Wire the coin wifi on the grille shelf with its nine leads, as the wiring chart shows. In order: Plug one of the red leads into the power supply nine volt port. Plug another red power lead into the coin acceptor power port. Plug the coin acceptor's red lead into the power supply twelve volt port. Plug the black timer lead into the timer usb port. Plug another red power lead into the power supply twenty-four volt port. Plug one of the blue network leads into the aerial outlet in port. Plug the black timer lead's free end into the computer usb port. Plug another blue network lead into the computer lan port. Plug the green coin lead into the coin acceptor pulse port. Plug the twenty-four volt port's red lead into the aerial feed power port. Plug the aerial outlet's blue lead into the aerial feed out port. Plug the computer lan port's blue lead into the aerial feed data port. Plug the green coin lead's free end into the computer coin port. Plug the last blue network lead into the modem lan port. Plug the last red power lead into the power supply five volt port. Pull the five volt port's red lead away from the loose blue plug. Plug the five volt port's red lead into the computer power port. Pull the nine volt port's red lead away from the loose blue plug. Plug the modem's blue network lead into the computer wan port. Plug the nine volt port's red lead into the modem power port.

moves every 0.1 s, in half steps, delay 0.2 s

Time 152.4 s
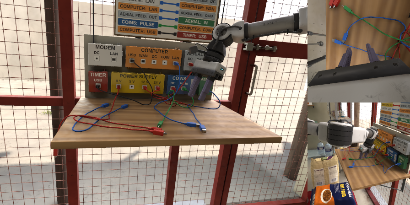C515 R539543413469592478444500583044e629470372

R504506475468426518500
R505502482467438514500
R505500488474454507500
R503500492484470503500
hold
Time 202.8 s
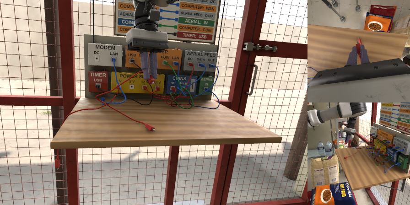C515 R499522386513596474409501459012e578446396

R489470518514588501500e532496490
R491476514510588499500e522494491
R494482508506590497500e517494492
R494490505503590497500e514506498
R494496505500590500500e513502496
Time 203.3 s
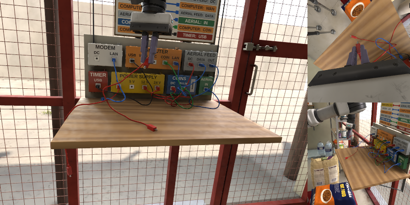C515 R496512390495599487408500539012e588442392

R494500508497590503500e516506497
R492506515496590504500e516514499
R489510524494590508500e513504496
R487514536496588514500e512492492
R485518549499588517500e512490492
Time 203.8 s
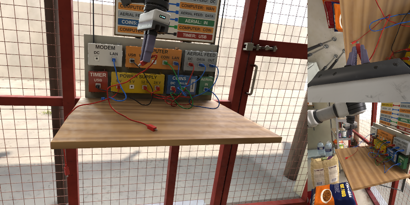C515 R494512393485599495468500595012e592444392

R481524563503588521500e507496496
R478532577507586526500e501498499
R477538594513582529500e491504505
R476542608520580531500e480516513
R476544616527576530500e466534522
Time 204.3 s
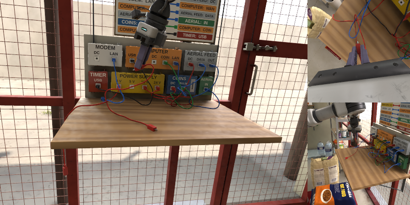C515 R489519410470594517548499588012e594442390

R477548621531572526500
R481548622534570520500
R484550617535566517500e416564530
R487554590528550510500e422554522
R491556562517530504500e443554514
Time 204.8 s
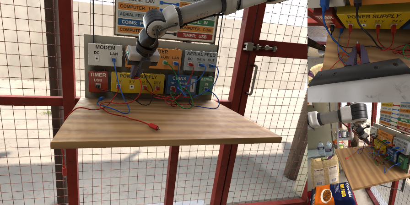C515 R483532442476576560593500537012e584454397

R495552539508514500500
R498542521
R500524508
hold
hold
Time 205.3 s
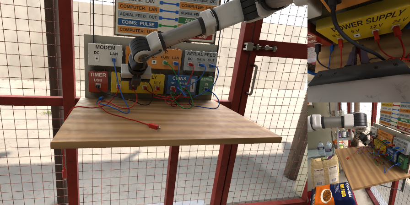C515 R481544455486568572598500518012e571466400

R500500500
hold
hold
hold
hold
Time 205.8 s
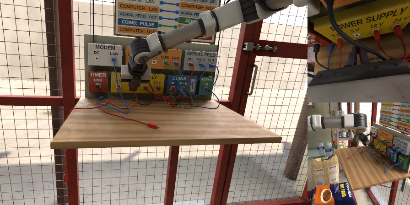C515 R481545455486568572598500519012e571467400

hold
hold
hold
hold
hold
